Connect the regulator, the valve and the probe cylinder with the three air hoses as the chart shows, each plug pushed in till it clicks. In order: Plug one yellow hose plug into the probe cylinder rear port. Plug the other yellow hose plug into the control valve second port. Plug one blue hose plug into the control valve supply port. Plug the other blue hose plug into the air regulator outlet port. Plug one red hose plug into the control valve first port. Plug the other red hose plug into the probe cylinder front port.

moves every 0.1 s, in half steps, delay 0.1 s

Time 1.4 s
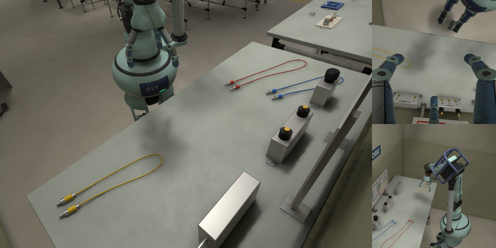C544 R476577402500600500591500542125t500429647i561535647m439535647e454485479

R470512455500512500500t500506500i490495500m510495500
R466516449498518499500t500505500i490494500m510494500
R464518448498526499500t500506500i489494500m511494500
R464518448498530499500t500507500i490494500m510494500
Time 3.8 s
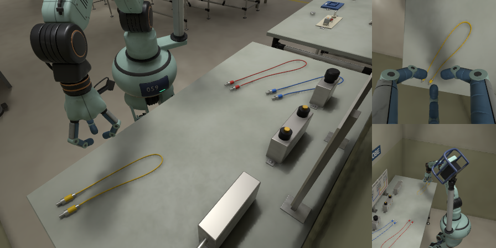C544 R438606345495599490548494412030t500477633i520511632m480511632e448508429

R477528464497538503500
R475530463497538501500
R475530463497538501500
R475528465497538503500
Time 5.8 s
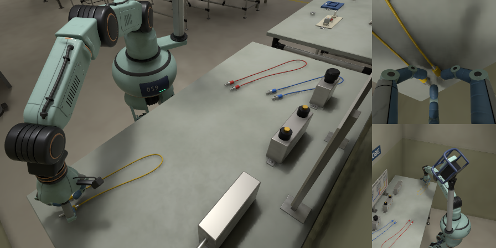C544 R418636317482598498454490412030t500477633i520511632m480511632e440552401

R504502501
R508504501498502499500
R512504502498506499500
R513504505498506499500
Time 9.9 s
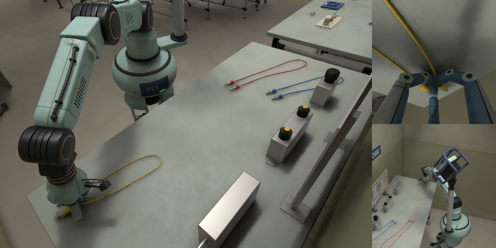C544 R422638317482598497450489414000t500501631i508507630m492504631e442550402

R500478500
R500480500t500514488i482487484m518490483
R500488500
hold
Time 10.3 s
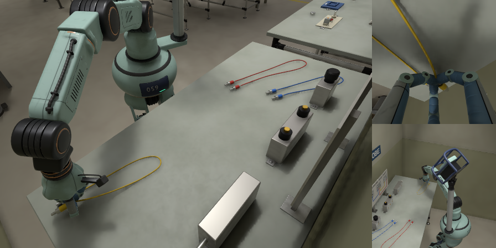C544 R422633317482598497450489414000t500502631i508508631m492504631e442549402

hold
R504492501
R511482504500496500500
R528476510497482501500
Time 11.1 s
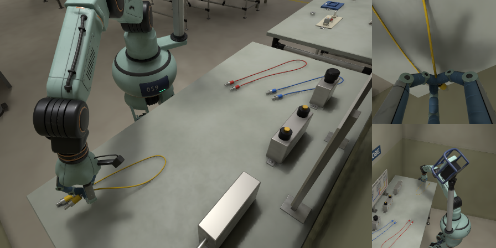C544 R436626321482598489480485403000t500502631i508508631m492504631e449533409

R573492523496442505500t500516484i479485479m521488478
R573494521495442502500t500518482i477484476m523487475
R576494520496442500500t500519481i476483474m524487473
R575496522496444500500
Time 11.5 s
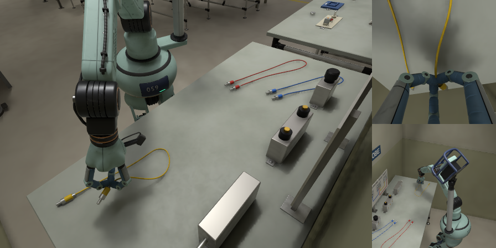C544 R452625326487597478524481405000t500502631i508508631m492504631e456523416

R578498520496444500500
R576500520496444500500
R578504519494444498500
R578504519495444496500t500517483m523489474
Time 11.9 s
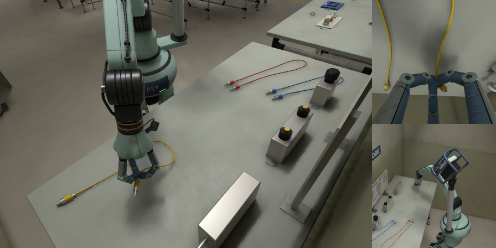C544 R470625330497595470562478424000t500503630i508509630m493501630e461517421

R580506519495446496500i476482475
R584506516495446496500
R586508515495448496500
R589514514497450497500
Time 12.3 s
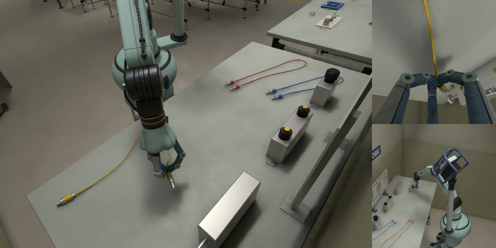C544 R488626334512594468586474456000t500503630i508509630m492500630e466517422

R592516511497454497500
R592520506497464497500t500516485i478483478m523492478
R587524502499476497500t500517483i476482475m525491475
R570524496499488497500
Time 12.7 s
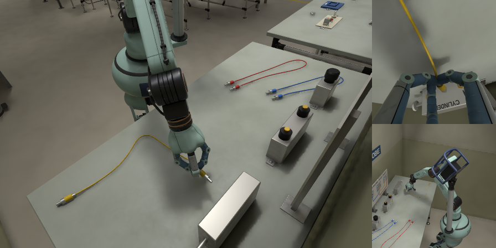C544 R508631335522593471594472481000t500503630i507509630m491499631e473522420

R553524490t500516484i478482477m524492476
R531518490t500513488i481484483m521494482
R515512493t500510492i485487488m517497488
R506506496t500507494i489489491m513499491
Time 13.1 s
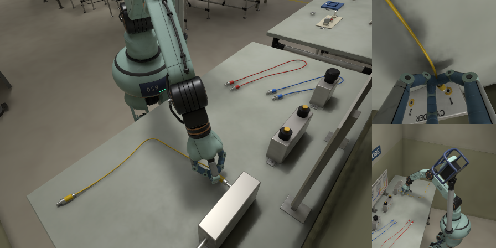C544 R516635333523593471594472483000t500502631i508509631m491499631e477527418

R503502497i488489491
Rt500508493m514498490
hold
hold
R500496500499496502500
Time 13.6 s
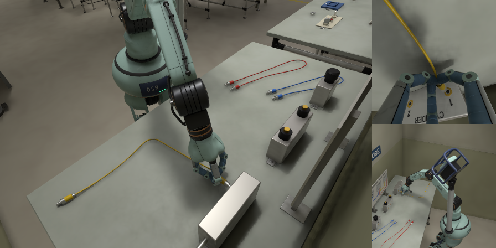C544 R517635333523593471594471483000t500502631i508508631m490500632e477527417

R502494501499492504500
R504494501499492504500
R504496500
R503498497501498503500
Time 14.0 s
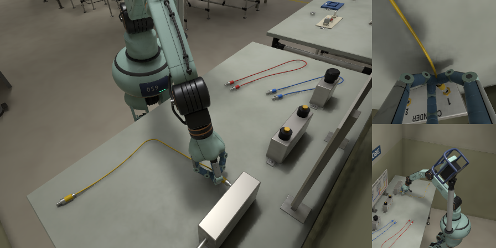C544 R517634333522593471596473487000t500502631i508508631m490500632e477527418

R506500496
R507500494500500500500
R507502492499500497500
R510502491496498494500
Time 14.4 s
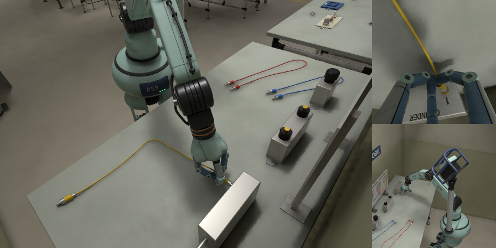C544 R518634332522594472596474488000t500502631i508508631m490500632e478528417

R512502490492500493500t500510492i487489489m516497489
Rt500512490i484488486m518496486
Rt500514487i482486483m521494482
Rt500516485i479485480m523493479
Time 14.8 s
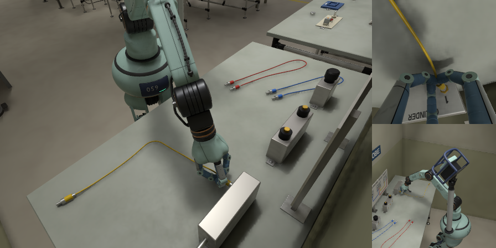C544 R520634331525592469595470489000t500501631i508508631m490499632e478529417

Rt500517483i478484477m525492476
R504500495t500519481i476483473m526491473
R507498494i476483474
R509498493t500516485i478484479m524493478
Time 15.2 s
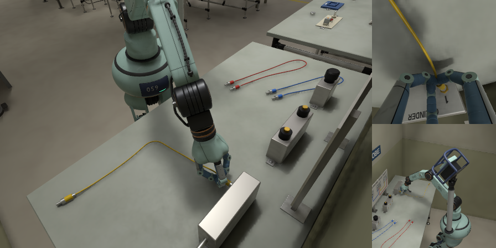C544 R520634330525592469595470489000t500502630i508508630m491498631e478529417

R512498490t500514487i481485482m521495481
R516498485t500512490i483487486m519496485
R517498483t500511492i486489489m516498488
R519500484t500509494i489491492m513500491
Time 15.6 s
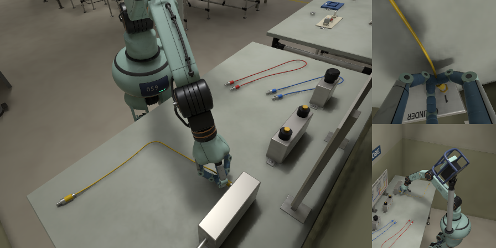C544 R521634329525592469595470489000t500501631i508507631m491498631e478530416

R516500487t500507496i492493495m510502494
R513498488498500499500t500507496
R507500492t500508495i491493494m511501493
R501500496t500508496i492494495m511502494
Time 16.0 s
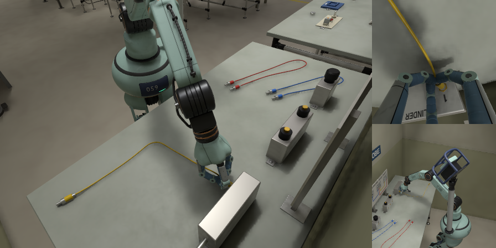C544 R521634329525592469595470489000t500499632i508506631m489498632e478530416

R497500501t500505498i495496497m507504497
R496500505t500504499i497497498m506504498
Rt500503498
hold
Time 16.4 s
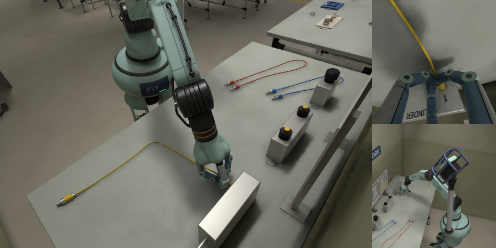C544 R521634330525591468595470489000t500501632i508508632m489500632e478529417

hold
Rt500501498i497496498m504501497
Rt500493500i501498499m501503499
Rt500485500i505500500m497505500
Rt500483501i506501501m496506501
Rt500485501i505502501
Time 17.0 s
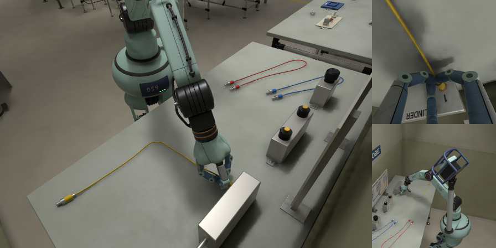C544 R521634330525592468595470489008t500492632i511508632m487503632e478529417

R497498501t500493500m499505500
Rt500499500
hold
R499500502t500498500i502501500m497503500
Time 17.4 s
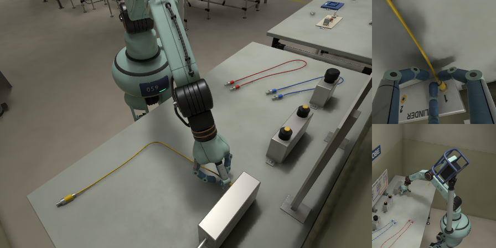C544 R520634330525591468595470489018t500482633i515509633m485508632e478529417

R497498503t500498500
R496494505t500495500i504502500m494504501
R493490508m496502500
R486484510i503502500m498501500
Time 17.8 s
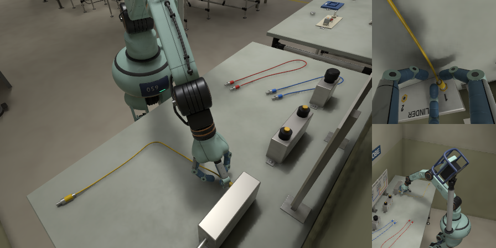C544 R519633331525591468595470489028t500478633i518511633m480511633e477527418

R481476510
R460472511502504501500
R429468508502512501500
R404468505504526501500
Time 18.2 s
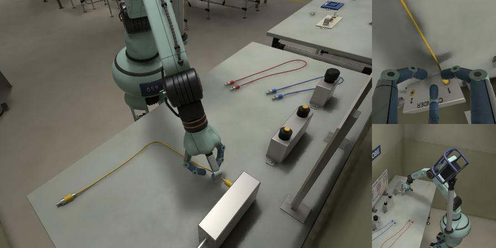C544 R510627333524592468594470485030t500477633i520512633m480511632e472520421

R397476500505540504500
R399484496505550504500
R402490493505556504500
R403494492507560505500
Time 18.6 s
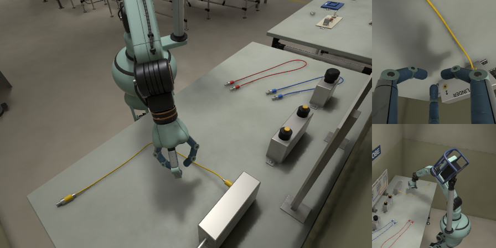C544 R490623333513593465586472457030t500477633i520512633m480511632e467515424

R405496490507562505500
R410498490507560503500
R409500487508562501500
R409502487508562501500
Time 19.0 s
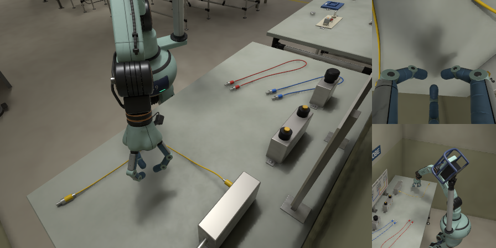C544 R469622331496595469558477422030t500477633i520512633m480511632e462515423

R411506488508562501500
R411506488506564500500
R411508488507564498500
R411510486506562496500
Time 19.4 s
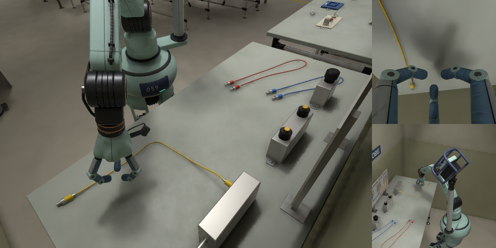C544 R446624329483597481509482402030t500477633i520512633m480511632e455521417

R411514486506562496500
R411518488506560496500
R415522488503556497500
R423524488503546497500
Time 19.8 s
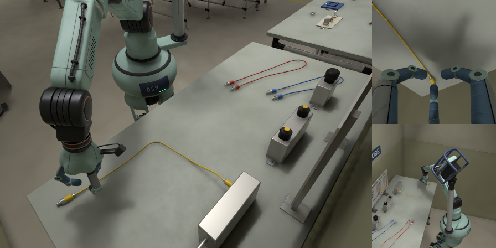C544 R427628326481598494464487408030t500477633i520512633m480511632e446532410

R440526490501532496500
R458526493501520498500
R478522496500508500500
R490514498
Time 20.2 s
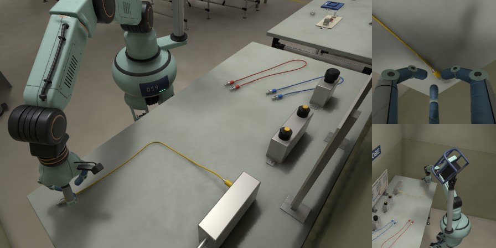C544 R417633325483598498448489415030t500477633i520512633m480511632e440540406

hold
R500502500
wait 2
R499506502
R499514504499498502500
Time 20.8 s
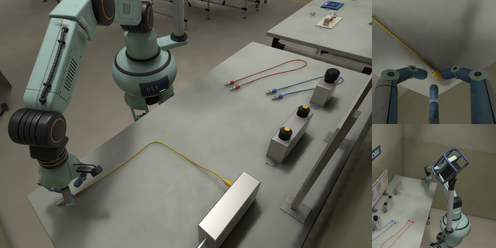C544 R417634325482598498449489415030t500477633i520512633m480511632e440540406

R498520506
R499520504500498500500
R497520501
R498520499
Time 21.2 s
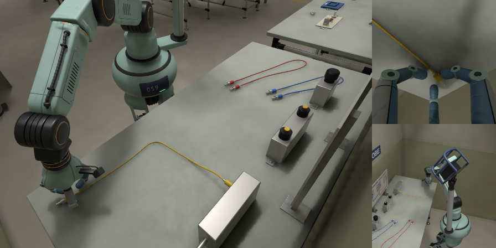C544 R416638326482598497450488414030t500477633i520512633m480511632e440540406

R500516500
R502512501
R500508500
R500506500
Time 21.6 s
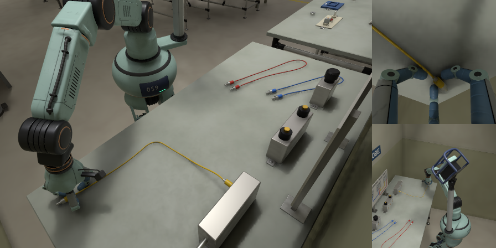C544 R416641326482598497450488414030t500478632i520512633m480511632e440542405

Rt500505501i496497500m504498500
hold
Ri496497500m504498500
Rt500502501i496498500m504498500
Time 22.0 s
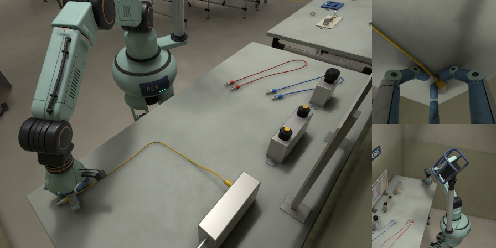C544 R416641326482598497450488414021t500483632i516510632m483510633e440542405

Rt500502501i496498500m504498500
Rt500502501i496498500m504498500
Rt500503501i501500500m499500500
Rt500503501m499501500
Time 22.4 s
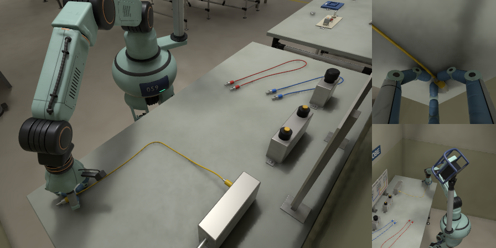C544 R416641326482598497450488414015t500485632i514508633m485508633e440542405

Rt500504500i501501500
Rt500504501
Rt500504501
Rt500504501
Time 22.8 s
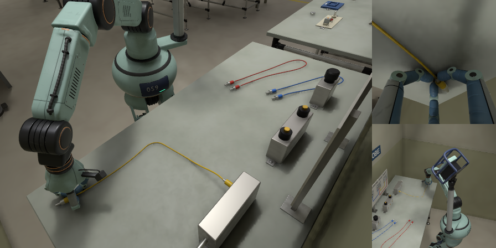C544 R416641326482598497450488414013t500491632i514508632m484509633e440542405

Rt500504501
Rt500504500
Rt500505500
Rt500503500m501499499
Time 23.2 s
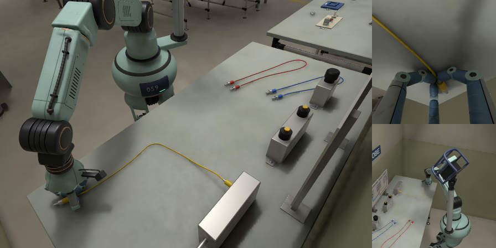C544 R416641326482598497450488414009t500496632i514508632m484509633e440542405

Rt500507494i489494493m512493492
Rt500514487i479487483m522487481
Rt500519481i474484474m526485474
Rt500516486i479486481m520489483
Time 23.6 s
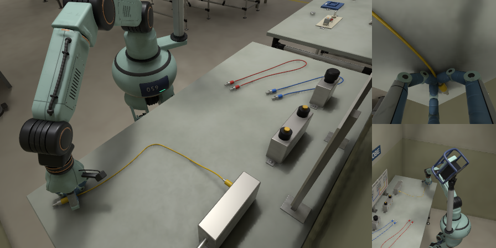C544 R416642326482598497450488414000t500499630i510508630m491505629e440542405

Rt500512491i483488487m515491488
R500502500t500508495i490493493m511493493
R500498500t500507495i491494493m510494493
R500492500t500508495i490494493
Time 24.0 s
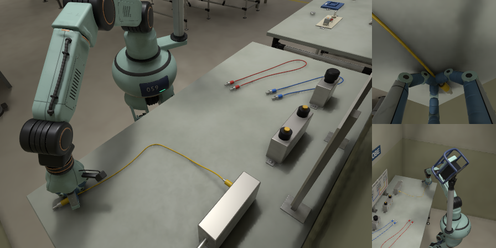C544 R416641326482598497450488414000t500500630i509505630m491505630e440542405

R500488500
R500484500
R500480500t500509494i489493492m511493492
R500476500
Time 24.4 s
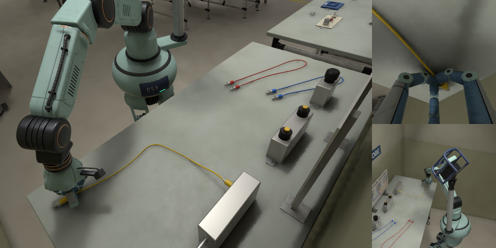C544 R416639326482598497450488414000t500500631i509506631m491506630e440541405

R500476500
R500478500t500509493i488493491
R500484500m512493491
hold
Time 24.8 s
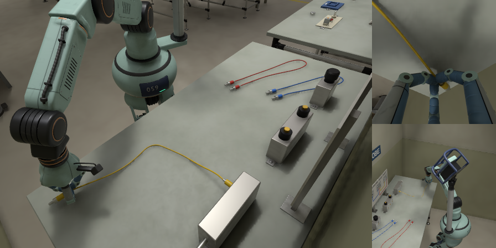C544 R416633326482598497450488414000t500501631i509506631m491506631e440538407

hold
hold
R506492502
R515482506500496500500
R535478515499486502500
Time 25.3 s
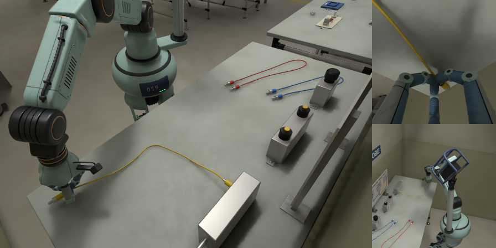C544 R417633326482598497450488414000t500501631i509506631m491506631e440538407

R557478525497476501500
R575478534497464503500
R588482539497456503500
R593486541497452503500t500510492i487492490m513492490
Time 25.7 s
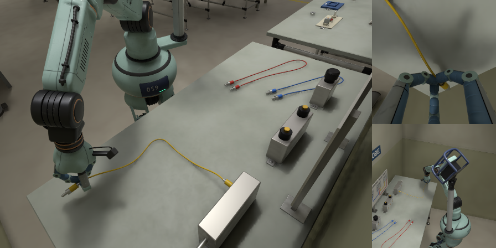C544 R428628331481598492466486407000t500501631i509506631m491506631e447527413

R595490542497452503500t500512490i484490487m516490487
R595492542497452503500t500514488i482489484m518489484
R593494541497452501500t500516486i480487481m520488481
R592496539497452501500t500518483i478486477m522486477
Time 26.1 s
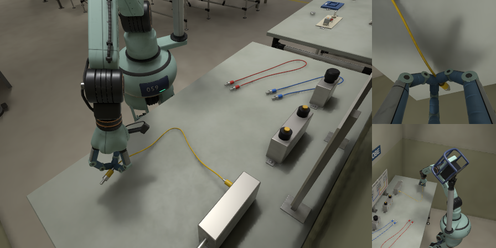C544 R452625341484597481507482402000t500501631i509506631m491506631e458513424

R592498539496452500500t500519481i476485474m524485474
R594498539496452500500
R594498539496452499500m524485475
R597500538496454499500t500519482
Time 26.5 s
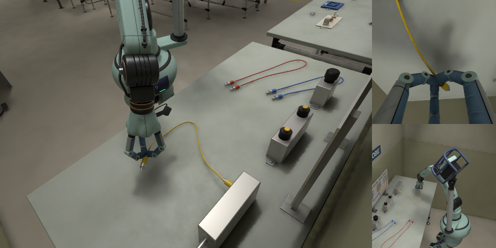C544 R473625349491596473543479412000t500501631i508506631m492506631e465508431

R595502538496454499500
R597504538495454496500t500518483i477485477m523486477
R596504536495456496500t500515487i481487482m519488482
R597506536497456497500t500517485i479486479m521487479
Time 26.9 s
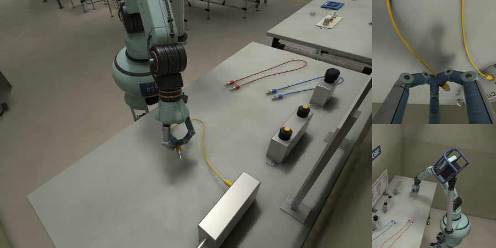C544 R494625357503595468570475433000t500501631i508506631m492506631e471505436

R600508535497456497500t500518483i477485476m523486476
R602510536497458497500t500519481i476485474m524485474
R601510533497462497500
R601512531497464497500
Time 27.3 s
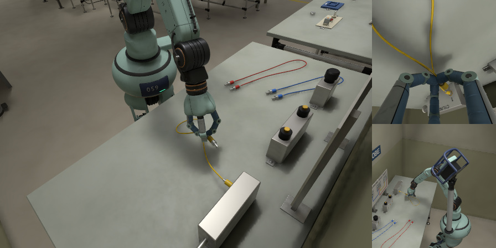C544 R514627364513594468586473456000t500501631i508506631m492506631e476506438

R604514530500468496500
R600518524500478496500
R594520518499486497500
R580522509501492498500
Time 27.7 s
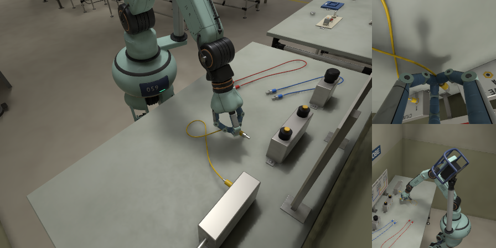C544 R536630370522593470593471477000t500501631i508506631m492506631e485510437

R559522501
R536518496
R517510496498500499500t500518483i477485477m523486477
R508506496t500515487i481487482m519488482
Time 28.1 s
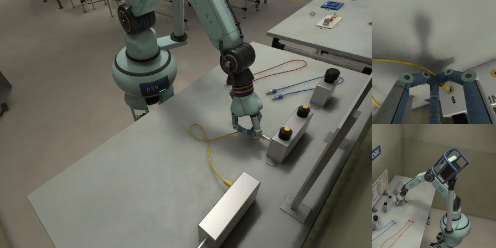C544 R550634371523593471594471480000t500501631i508506631m492506631e492517435

Rt500512490i485490487m515490487
Rt500509493i488492491m512492491
R501500498
hold
